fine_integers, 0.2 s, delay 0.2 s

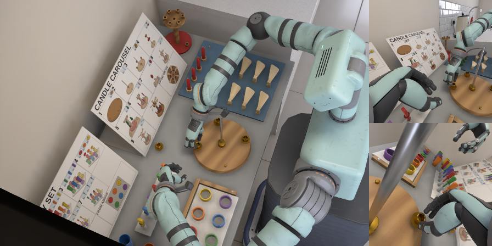R 444 31 861, -4 2 -100, 27 96 1, 17, tips 13 22 105, 18 52 106, 3 52 105. L 425 199 990, -34 -51 -79, -84 55 1, 16, tips 13 -25 105, 18 -54 105, 3 -53 105. Base. Camera 105 699 2453, 23 -41 -89, -93 -35 -8
44426,3071,86132,-4246,-30712,-228,1716,1316,2214,10461,1848,5177,10577,276,5204,10480,42512,19875,99017,12077,-22201,4062,1619,1276,-2482,10476,1774,-5373,10530,335,-5350,10500,0,0,0

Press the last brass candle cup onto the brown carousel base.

51758,3803,88293,-8269,-30084,-180,3637,1309,1413,10466,1800,6372,10549,274,6347,10566,42389,19833,99067,12078,-22210,4060,1658,1281,-2479,10477,1773,-5308,10579,334,-5338,10494,6,-8,1
